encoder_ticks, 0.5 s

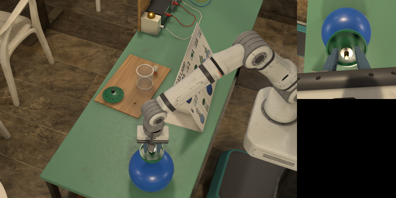R joints -46 37 82 -1 60 115, 485 442 204, 1 -1 -100, 93 37 1, 36. Torso joints 493. Base. Camera 227 1174 1414, 23 -60 -76, -93 -37 1
1521,2473,2985,2040,2733,3357,36,493,0,0,2048

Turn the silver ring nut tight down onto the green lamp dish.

1523,2473,2986,2048,2731,2567,36,493,0,0,2048
